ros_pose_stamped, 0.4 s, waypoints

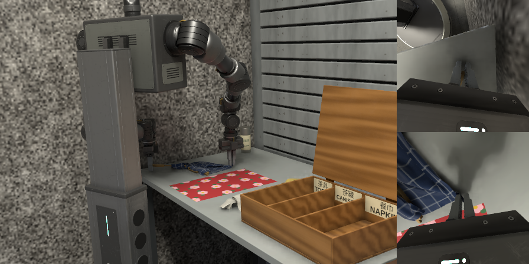R 554 -91 29, 4 4 -100, 82 -58 1, 7. L 339 236 19, 0 0 -100, 80 59 0, 9. Base. Camera -1256 -1229 639, 79 58 -21, 58 -81 -6
right_pose: {position: {x: 0.5545, y: -0.0906, z: 0.0285}, orientation: {x: -0.888, y: -0.460, z: -0.026, w: 0.007}}
right_gripper: {position: 0.0071}
left_pose: {position: {x: 0.3388, y: 0.2356, z: 0.0194}, orientation: {x: 0.450, y: 0.893, z: 0.002, w: 0.000}}
left_gripper: {position: 0.0093}
base: {forward: 0.0000, left: 0.0000, turn_left: 0.000}

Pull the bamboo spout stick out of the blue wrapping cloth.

right_pose: {position: {x: 0.5544, y: -0.0908, z: 0.0284}, orientation: {x: -0.888, y: -0.460, z: -0.026, w: 0.007}}
right_gripper: {position: 0.0072}
left_pose: {position: {x: 0.3369, y: 0.2361, z: 0.0192}, orientation: {x: 0.446, y: 0.895, z: -0.002, w: 0.003}}
left_gripper: {position: 0.0001}
base: {forward: -0.0001, left: 0.0000, turn_left: 0.000}
